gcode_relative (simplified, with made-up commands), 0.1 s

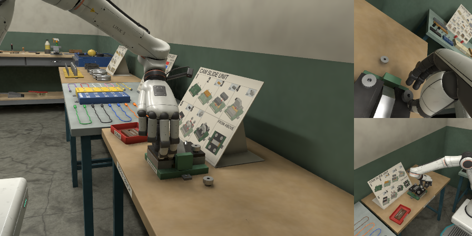R 550 114 78, -1 1 -100, -11 -99 -1, 29, tips 7 39 176, 34 89 178, 9 89 178, -14 57 94, -31 56 84. Base. Camera 316 -655 389, 32 91 -26, 95 -32 4

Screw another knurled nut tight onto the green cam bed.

G91 G1 X-3.6 Y7.6 Z-0.2 A0.0 B0.0 C0.0 S23.8
M100 (thumb) 2.1 1.9 -0.7
